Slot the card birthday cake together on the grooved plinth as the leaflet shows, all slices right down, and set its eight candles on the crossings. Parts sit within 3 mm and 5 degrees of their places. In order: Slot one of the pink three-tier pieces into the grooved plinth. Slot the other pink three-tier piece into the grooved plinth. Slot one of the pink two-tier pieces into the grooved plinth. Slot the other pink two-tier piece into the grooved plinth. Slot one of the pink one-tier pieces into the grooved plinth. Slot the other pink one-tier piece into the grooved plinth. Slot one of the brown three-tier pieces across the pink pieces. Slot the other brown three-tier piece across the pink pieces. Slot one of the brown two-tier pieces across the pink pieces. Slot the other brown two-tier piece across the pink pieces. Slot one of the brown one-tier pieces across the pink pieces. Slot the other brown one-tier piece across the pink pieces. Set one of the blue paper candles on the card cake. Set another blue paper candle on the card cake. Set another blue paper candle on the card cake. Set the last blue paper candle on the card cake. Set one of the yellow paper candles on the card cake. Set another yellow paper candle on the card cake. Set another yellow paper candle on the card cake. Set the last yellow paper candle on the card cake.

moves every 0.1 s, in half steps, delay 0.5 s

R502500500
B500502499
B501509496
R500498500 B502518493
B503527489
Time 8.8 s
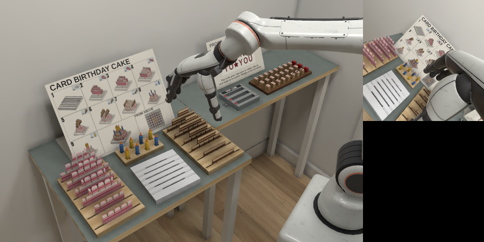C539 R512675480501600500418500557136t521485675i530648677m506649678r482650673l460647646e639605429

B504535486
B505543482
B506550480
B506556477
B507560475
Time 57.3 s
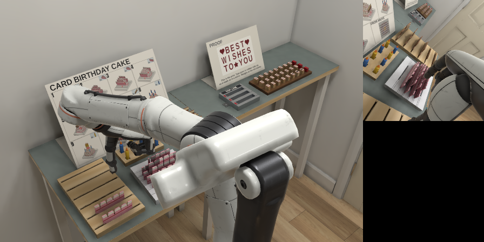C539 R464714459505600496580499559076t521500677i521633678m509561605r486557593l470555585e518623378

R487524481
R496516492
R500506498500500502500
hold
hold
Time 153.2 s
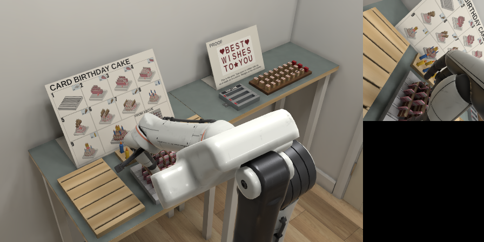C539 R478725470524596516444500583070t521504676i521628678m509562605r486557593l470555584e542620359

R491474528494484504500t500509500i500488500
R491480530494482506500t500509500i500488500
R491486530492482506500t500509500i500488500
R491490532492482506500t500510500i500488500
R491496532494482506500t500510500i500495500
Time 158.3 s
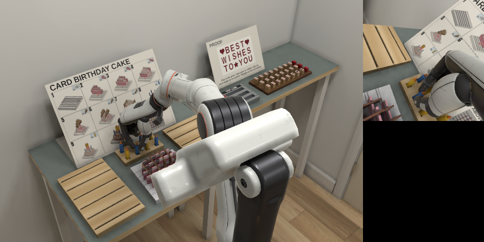C539 R466732502500600499405501531000t521552676i523582678m509562599r486557588l470556579e526630404

R547440426498502498500m500500496r499501497
R552448418
R554464413496502500500t500508498m500501497r500502499l500501499
R552484416496502500500
R547508426496502498500
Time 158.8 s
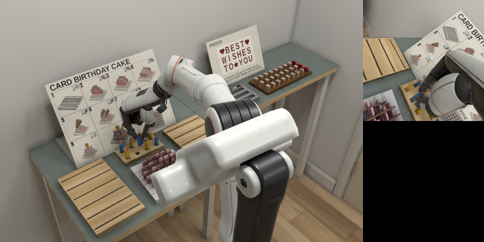C539 R471715493500600501405500532000t522552677i523582678m509563593r486558582l470558574e531624389

R534530446r499502499
R521540469
R509536486
R504524494
hold
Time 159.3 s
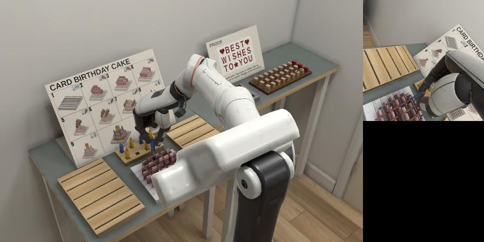C539 R485705472499600501406499534000t521552677i523582678m509564589r486560580l469559572e538620364

hold
hold
R500502500
R500504502498496502500
R500506502498494502500
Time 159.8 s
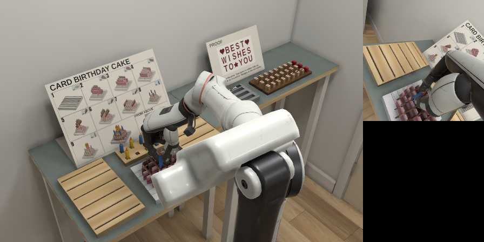C539 R488713466500600499406500534000t521553677i523582678m509564589r485561579l469560572e538620362

R502508500
R502510498
R500510500
R500510500
R500510500
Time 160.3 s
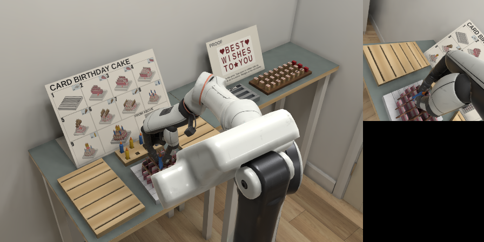C539 R488714466499600498405500532000t521553677i523582678m509564589r485561579l469560572e538620364

R502508500
R502508498
R500508498
R500506500
hold
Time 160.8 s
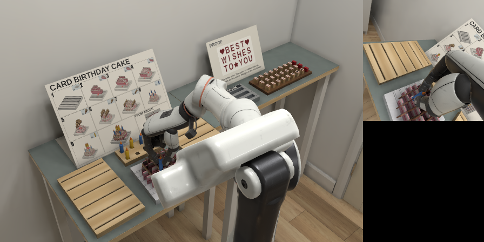C539 R488717466499600498405500532000t521553677i523582678m509564589r485561579l469560572e537620365

hold
hold
hold
hold
hold
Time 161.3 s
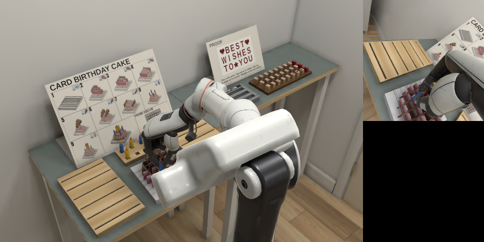C539 R488719466499600498405500532000t521553677i523582678m509564589r485561579l469560572e537620366

hold
Rt500507498i501493498
Rt500503499i501497499
Rt500499500i500501500
Rt500499500
Rt500498500i499502500
Rt500498500i499502500
Rt500496500i499504500
Rt500495500m500499502r500499502l500499502
Rt500497500i500501500m500500503r500500505
Rm500498510r500498505l501497507
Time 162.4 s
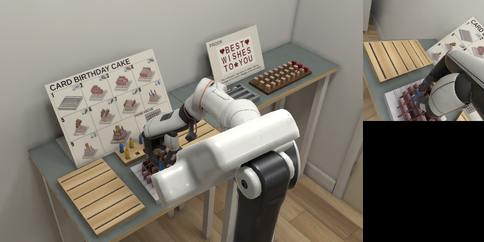C539 R488719466499600498405500532002t521551677i523584678m509564589r485561579l469560572e537620366

R500496500i500499500m500499507r500497509l502496506
R500484498i499500500m500499510l501498507
R502470498m499500507r500501505l501499505
R500452502m499500507r500500503l500501504
R500442510r500500503l501500503
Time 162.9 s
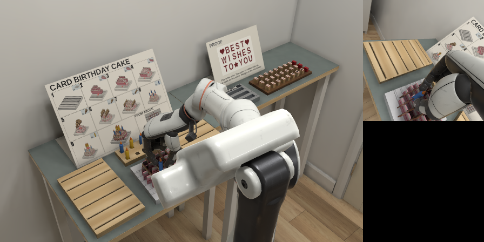C539 R488719466499600498405500532008t521546677i522587678m509563593r486560584l469558575e537620366

R496452538r500499502
R489472573
R486502593i501500500
R487522601
R486536599502500500500
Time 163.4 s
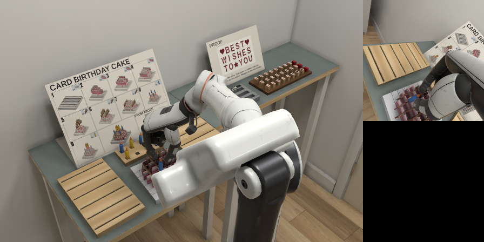C539 R488710467499600498405500532007t521546677i522587678m509561605r486558592l469556584e538620364

R486544595
R488548591504500500500
R490552585
R491548570
R492544554504500500500
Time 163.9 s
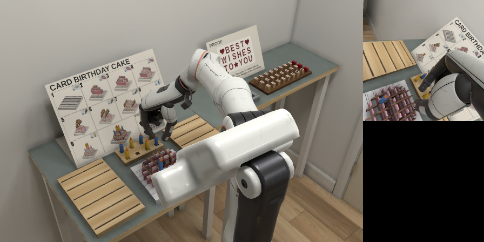C539 R485710490500600497405501531007t521546677i523587678m508562605r486558593l470555585e534623387

R496534536
R497524518i499500500
R500512506
hold
hold
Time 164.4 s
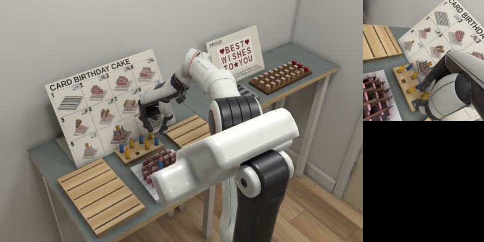C539 R482723511501600497405502531007t521546677i523587678m508562605r486558593l470555585e530632409

R500500498
hold
R500510498
R502520500
R502530500
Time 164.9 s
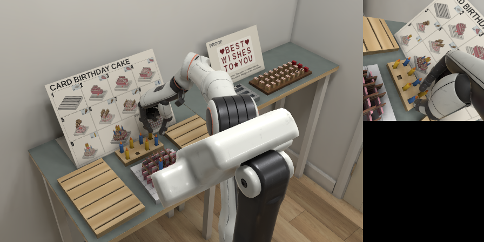C539 R482726514501600499405501531007t521546677i522587678m508562605r486558593l470555585e530634411

R502532498i501500500m499500500
R500526498
R500520498
R500510498
hold
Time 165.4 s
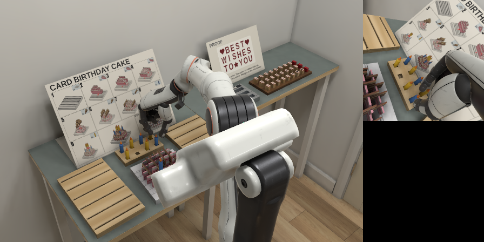C539 R482731514501600498405501531007t521546677i522587678m508562605r486558593l470555585e530635412

R502498498502500500500
Rt500505500i500496500
Rt500506500
Rt500506500i500495500
Rt500505500i500495500
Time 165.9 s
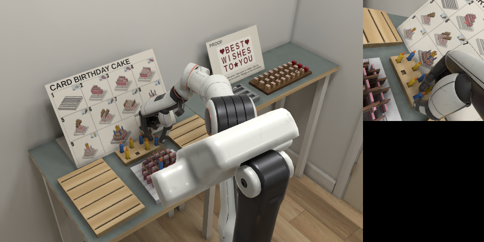C539 R482736514501600499405501531007t521546677i523587678m508562605r486558593l470555585e530635414

Rt501501500i500499500
Rt501505498i501496498m500500499r500500499l500500499
Rt501509497i501493497m501500495r500500496l501500496
Ri501492497
R500492500i500492497m501500495r500500496l501501496
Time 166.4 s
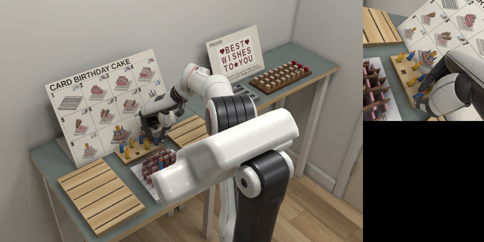C539 R482736514501600499405501531000t521551677i523583679m508562605r486558593l470555585e530635413

R500480498i500492498m501500496r500500496l501501496
R502466496m500500496r500501496
R505454488m500500496r500501496l500501497
R513446473m500500496r500501496l500501497
R522436451500502500500t501509497m500500496r500501496l500501497
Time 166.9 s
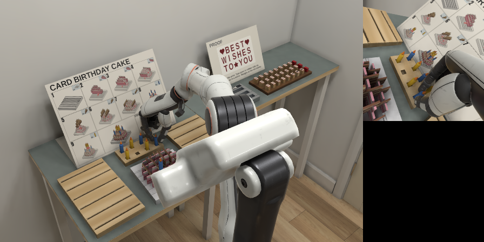C539 R482735514501600499405501531000t521552677i524582678m509562600r486557589l470556581e530635413

R527430435m500500496r500501496l500501497
R533434424498504500500m500500496l500501497
R533448424i501492497m500501497r499502498l500501498
R529466433498502500500
R524486447498502498500t500508498m500501498r499502499l500501499
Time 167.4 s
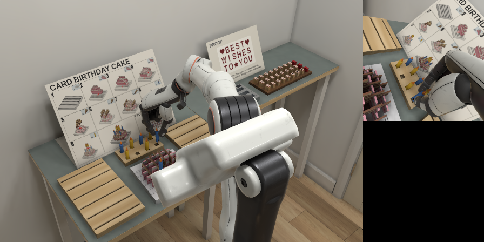C539 R484723508501600500405501532000t521552677i523582678m509562594r486558583l470557575e532630405

R514506465
R507516486
hold
R502502498
R500498498498500500500
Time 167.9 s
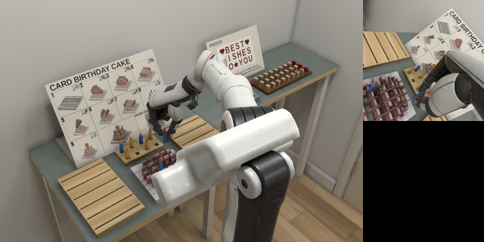C539 R492711490500600501406500535000t521553676i523582678m509563590r486560580l469559572e536622384

hold
hold
R502500498500498502500
R502502498502496504500
R504504498502496506500
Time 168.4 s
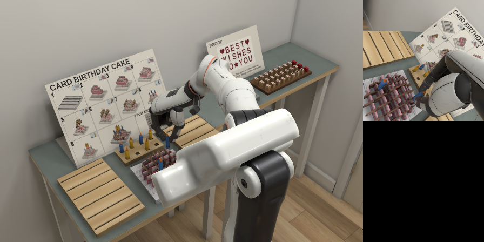C539 R493713488501600499406501534000t521552677i523582678m509564589r485561580l469560572e536622383

R502508498
R500510498500498502500
R500510498
R500508500
R500510500
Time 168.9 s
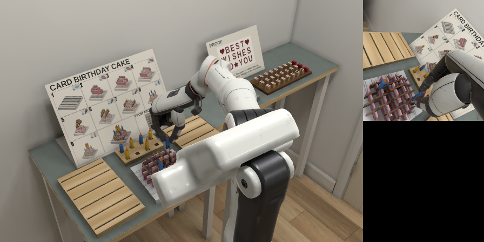C539 R493714488498600500405498532000t521552677i523582678m509564589r485561580l469560572e536622384

R500510498
R502508498
R502506498
R502504498
R500502500
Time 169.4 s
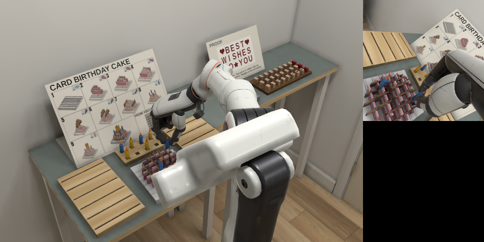C539 R493717488497600500405497532000t521552677i523582678m509564589r485561580l469560572e536622385

R500500500
hold
hold
Rt500505499i501495499
Rt500501500i500499500
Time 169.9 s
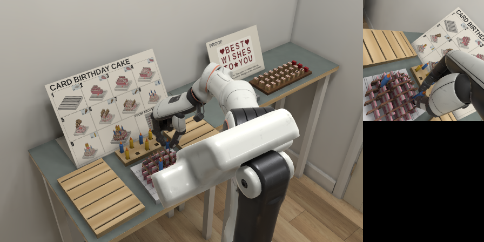C539 R493719488497600500405497532000t521552677i523582678m509564589r485561580l469560572e536623386

Rt500499500i500501500
Rt500498500i500501500
Rt500498500i499502500
Rt500497500i499503500
Rt500497500i499503500
Rt501496500m500499506r500497504l501498505
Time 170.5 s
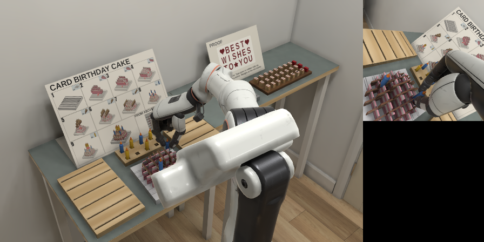C539 R493719488497600500405497532000t521552677i523583678m509564589r485561580l469560572e536623386

Ri500501500r501496505
Rm500499511r500498509l501497508
R500492498r500499505l500499505
R500478498m499501506r500500504l500500504
R500460500500502500500m499500503r500500503l501500502
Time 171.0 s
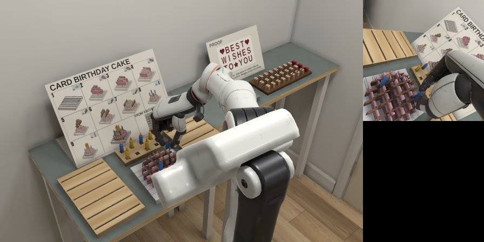C539 R493719488497600500405497532006t520548677i522586678m509564589r485561580l469559572e536623386

R498444502500504500500m499500503r500500503l501500502
R492442506500512500500m500500503r500500503l501500502
R485454515500524500500m500500503r500500503l500500502
R477476523498532498500l500499502
R475490527500536498500
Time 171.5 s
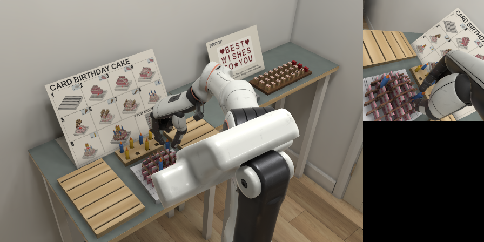C539 R493716488497600500405497532008t521546677i522587678m509563601r486557589l469557581e536622384

R473500527500536500500l501499501
R475504527502536500500
R475510527502538498500
R475512525502538500500
R473516527502536500500
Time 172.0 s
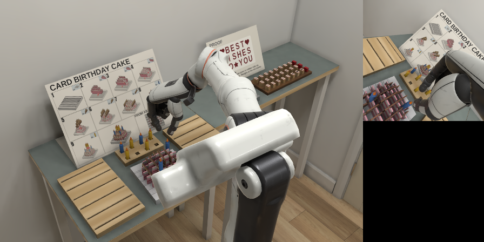C539 R489705493498600499413499550007t521546677i522587678m509562605r486557593l469556584e535621381

R475518527502536498500
R473520527502538498500
R473522527502538500500
R475524527502536500500
R475528527502536498500
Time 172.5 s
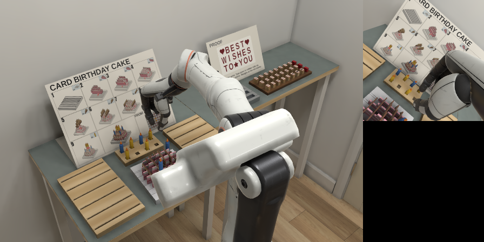C539 R482708500498600499436500576007t521546677i522587678m509562605r486557594l470555585e533622382

R475530527502536498500
R473534525502536498500
R477534523502534498500
R481534521502528498500
R487534517502522498500
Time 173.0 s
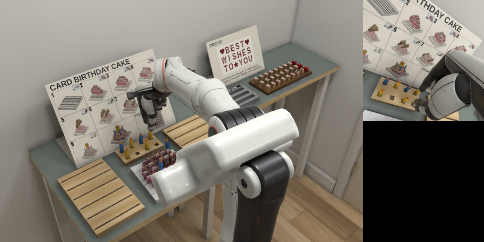C539 R475714508499600498465501594008t521546677i522587678m509562605r486557594l470555585e528623387

R492530508502514498500
R496522504502506498500
R498510500502502500500
R500502500
hold
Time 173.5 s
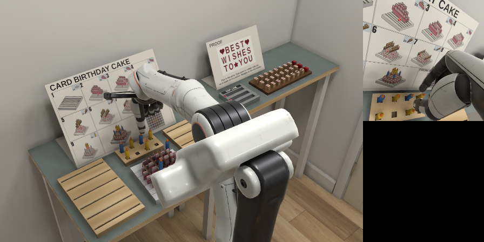C539 R469723515499600499495501600008t521546677i522587678m509562605r486557594l470555585e521627396

hold
R502512498
R502524500
R502532500
R502530500
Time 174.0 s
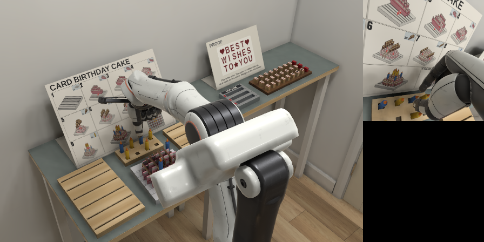C539 R468726516500600500500500600008t521546677i522587678m509562605r486557594l470555585e520628397

R502524498
R502518498
hold
hold
hold
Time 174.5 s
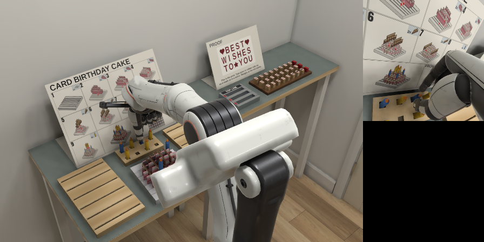C539 R468733516500600499500501600008t521546677i522587678m509562605r486557594l470555585e519629399

Rt500504500i500497500
Rt500506500i500495500
Rt500506500i500495500
Rt500505500i501494500
Rt500501499i500498499
Rt501505498i501495498m500500498r500500499l500500498
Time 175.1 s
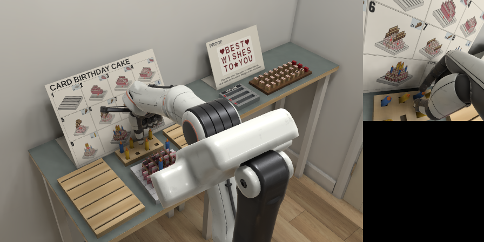C539 R468735516500600499500501600007t521546677i522587678m509562605r486557594l470555585e518630400

Rt501509497i501492497m500499495r500500496l501500496
hold
Rm500500495r500500496l501501496
R502486500m500500495r500500496l501501496
R502472500r500500496
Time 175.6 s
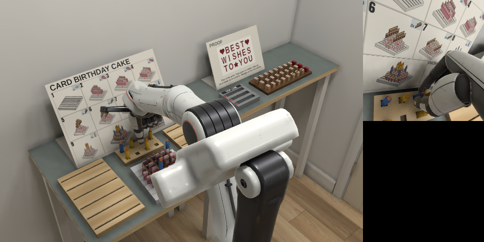C539 R468735516500600499500501600000t521550677i522582678m509562605r486557594l470555585e518630399

R502458498m500500496r500501496l500501497
R504448494m500500496r500501496l500501497
R511430483
R521418473m500500496r499501496l500501497
R532416461
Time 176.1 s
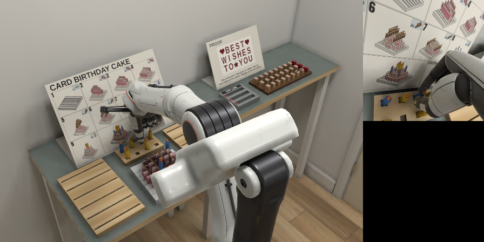C539 R468734516500600500499500600000t522551676i523581678m509562598r486557587l471556579e519629399

R544422450498502500500m500501496r499501497l500501498
R551432440r500502498l500501498
R555440433498502500500
R559454429
R563464425496502498500
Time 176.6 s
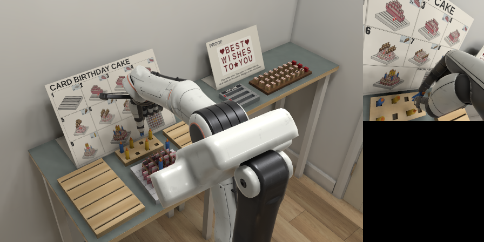C539 R471717512500600500500500600000t522551676i523581678m509562592r486558582l470558574e524624389

R567480421496504498500
R567496421
R561522429
R553542440496502498500
R536554458
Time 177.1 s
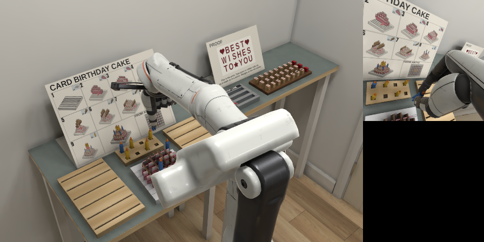C539 R485701495499600501501499600000t522551676i523581678m509563590r486560579l469559572e536620367

R519554477
R510544492
R504530496
R502514498
hold
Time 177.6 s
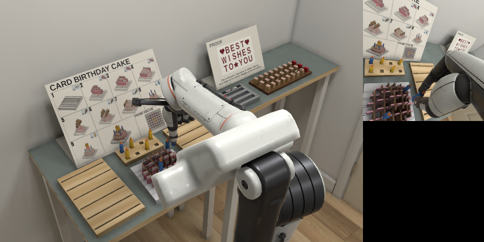C539 R500705477499600500504500600000t522551676i523581678m509563590r486560579l469559572e544621349

hold
hold
hold
hold
R500500502
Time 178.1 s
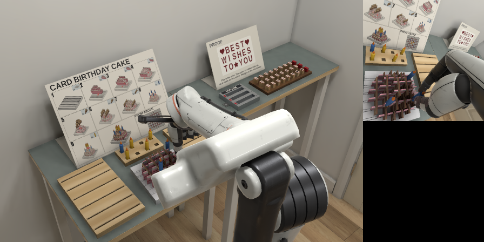C539 R502714474500600498504502600000t522551676i523581678m509563590r486560579l469559572e543621350

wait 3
R500500498502500500500
R500502498506500500500
R500506498508500500500
R500508500
R500510500
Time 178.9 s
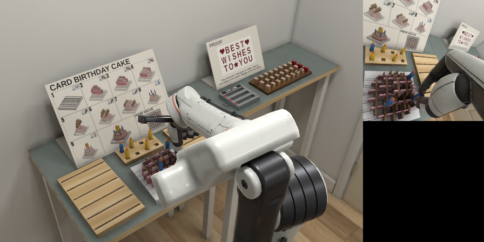C539 R502714475500600498504502600000t522551676i523581678m509563590r486560579l469559572e543621350

R500510500
R502510500
R502510500
R500510500
R500508498
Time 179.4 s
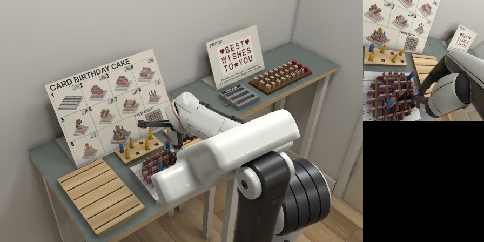C539 R502715475500600502504498600000t522551676i523581678m509563590r486560579l469559572e544621349

R500506498
R500504500
hold
hold
hold
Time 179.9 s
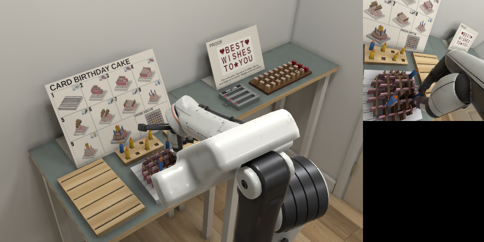C539 R502718475500600502504498600000t522551676i523581678m509563590r486560579l469559572e544621350

Rt500504499i500496499
Rt500501500i500499500
Rt500499500i500501500
Rt500498500i500502500
R502500500t500498500i500502500
Rt500497500i499503500
Rt500497500i499503500m500500502r500499501l500499501
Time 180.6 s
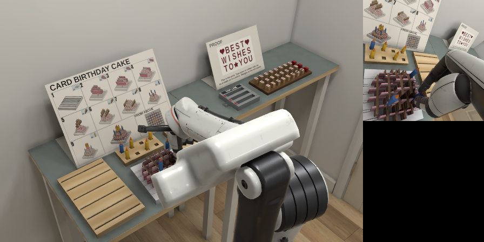C539 R502719475500600502504498600000t521551677i523581678m509563590r486560579l469559572e544621350

Ri499503500m500501505r500500505l501498505
Rm500499506r500498505l501496506
Rm500499511r500498510l501498507
R500492500
R500476500m499501505r500499506l501500503
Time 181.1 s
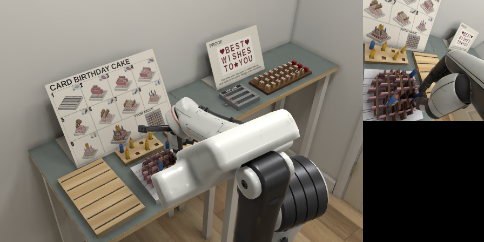C539 R502719475500600502504498600005t521548677i522584678m509563590r486560579l469559572e544621350

R496456500m499500503r500500503l501500502
R490436504m500500503r500500503l500500503
R469442517
R440466537498502500500i501500500m500500502l500500502
R420494548496504500500i500500499
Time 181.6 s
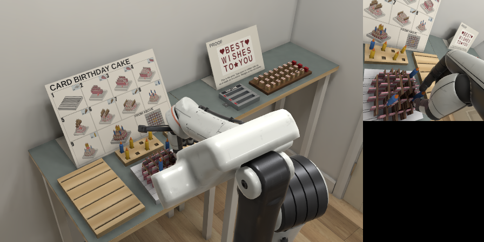C539 R502718475500600502504498600007t521546677i522587678m509562602r486557590l469556580e544621349

R416512550l501500501
R416520550500502500500i499500500
R416526550500504500500
R418532548500504502500
R420536548
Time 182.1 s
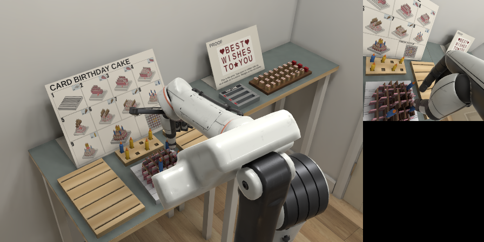C539 R493706480500600502505498600007t521546677i522587678m509562605r486557594l469555584e541620358

R424538545500502502500
R428542541
R440542535502502502500
R453540528
R469532519
